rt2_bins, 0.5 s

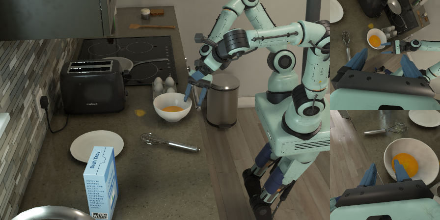R 392 54 76, 37 68 -64, 92 -36 15, 50. L 372 208 307, 31 -68 -67, -61 -68 40, 94. Camera 556 1459 924, -3 -85 -53, -100 5 -2

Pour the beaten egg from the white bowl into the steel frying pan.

0 138 146 112 128 128 128 119 128 128 128 128 128 128 0
